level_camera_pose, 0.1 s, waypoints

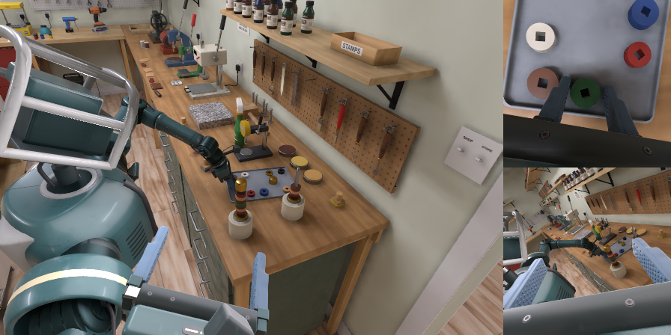R -40 290 224, 7 7 100, 96 26 -9, 110. L -47 759 925, 45 89 7, 16 0 -99, 43. Base. Camera 778, 2 59 81, 100 -3 0
R490572306507507600596526491110 L488690481545589507516500401043 B500500500

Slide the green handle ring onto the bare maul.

R490573306 L488690481545589507516500401032 B500499500
